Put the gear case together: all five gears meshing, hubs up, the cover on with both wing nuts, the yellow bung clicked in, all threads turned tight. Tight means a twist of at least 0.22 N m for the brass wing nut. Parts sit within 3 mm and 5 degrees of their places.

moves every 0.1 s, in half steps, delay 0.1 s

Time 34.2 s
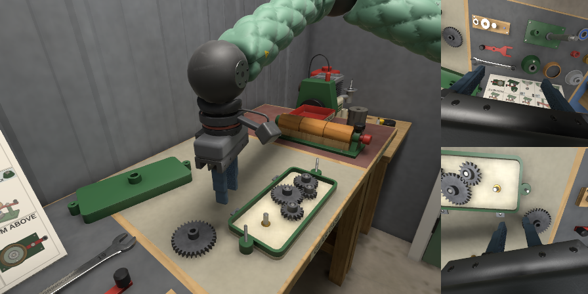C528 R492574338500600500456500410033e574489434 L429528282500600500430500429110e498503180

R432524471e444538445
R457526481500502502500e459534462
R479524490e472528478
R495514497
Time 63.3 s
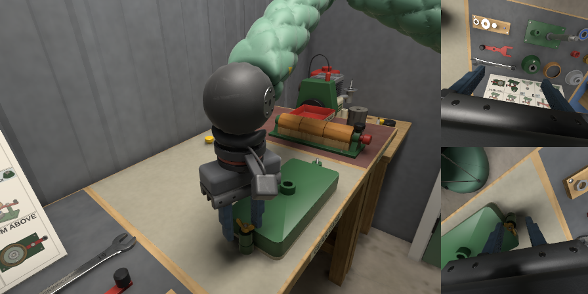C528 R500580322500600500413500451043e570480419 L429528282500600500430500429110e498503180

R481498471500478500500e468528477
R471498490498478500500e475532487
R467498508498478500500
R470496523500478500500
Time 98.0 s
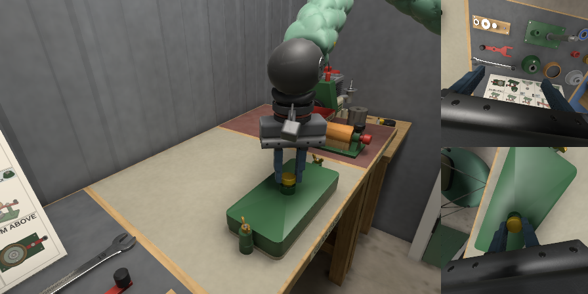C528 R525577352500600500400500504028e596473445 L430528282500600500430500429110e498503180

R502530500
R502534500500500500500
hold
R502528500
hold
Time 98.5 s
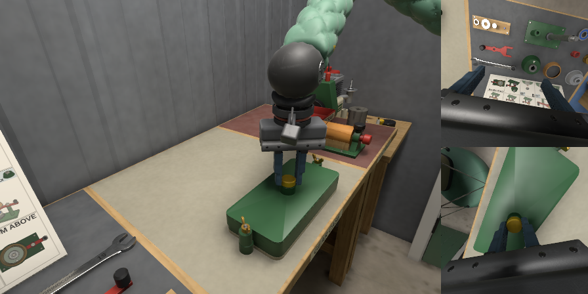C528 R525578352500600500400500504028e595474445 L429528282500600500430500429110e498503180

hold
R502520500
R502510500
R502502500
R502496500
hold
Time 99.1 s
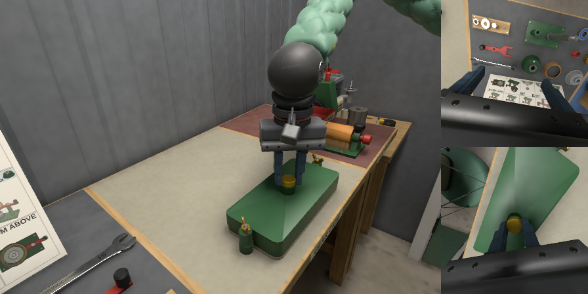C528 R525578352500600500400500504028e596474445 L429528282500600500430500429110e498504180

hold
hold
hold
R502494500500500500522
hold
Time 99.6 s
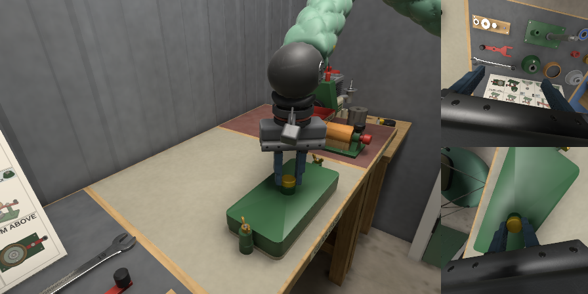C528 R525578352500600500400500504028e596474445 L429528282500600500430500429110e498503180

hold
hold
hold
R502490500
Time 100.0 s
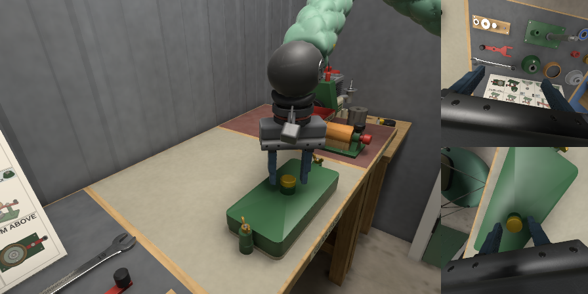C528 R525577352500600500400500504050e596474445 L429528282500600500430500429110e498503180

R504476501
R515458501
R529446500e525478502
R551438499
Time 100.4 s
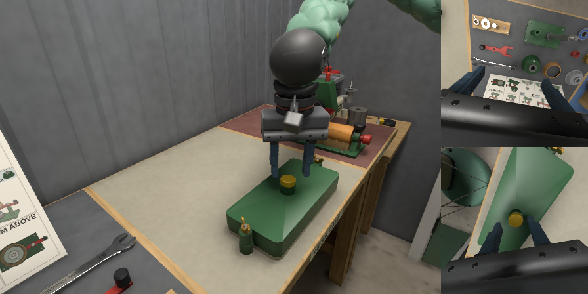C528 R527571352500600500400500504050e598472445 L429528282500600500430500429110e498503180

R570438500
R576442501
R574446501
R562458500e543480509
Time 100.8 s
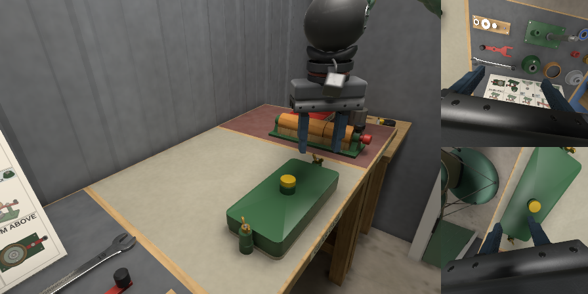C528 R540559352499600500400499504050e610465448 L429528282500600500430500429110e498503180

R549466501
R534476498
R522484499
R511494502
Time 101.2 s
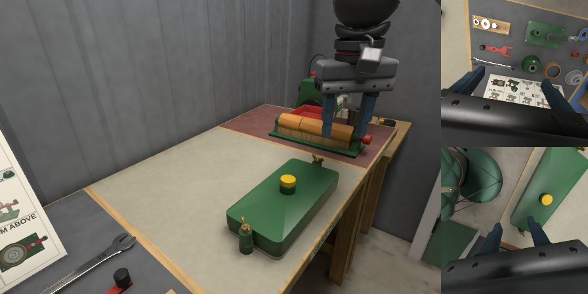C528 R549553352500600500400500504050e619461450 L429528282500600500430500429110e498504180

R504496501
hold
hold
hold
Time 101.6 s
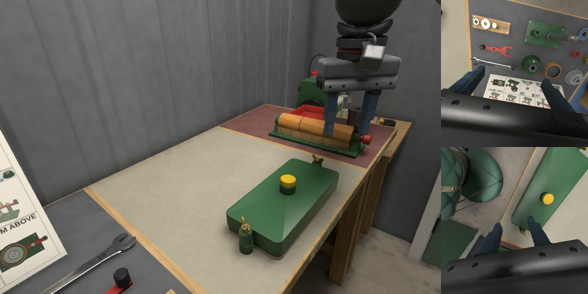C528 R550552352500600500400500504050e620461450 L429528282500600500430500429110e498504180

hold
hold
hold
hold
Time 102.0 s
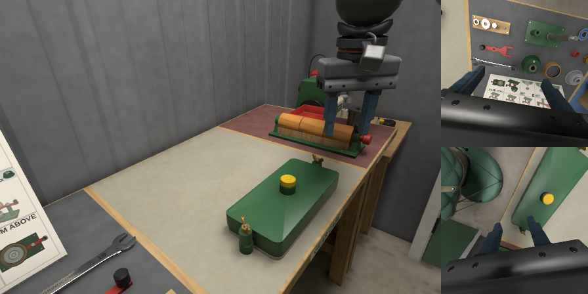C528 R550552352500600500400500504050e620461450 L429528282500600500430500429110e498504180

hold
hold
hold
hold
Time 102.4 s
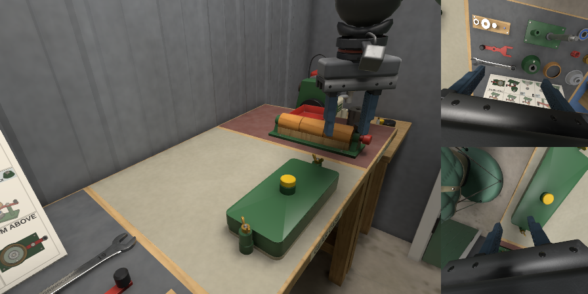C528 R550552352500600500400500504050e620461450 L429528282500600500430500429110e498504180

done
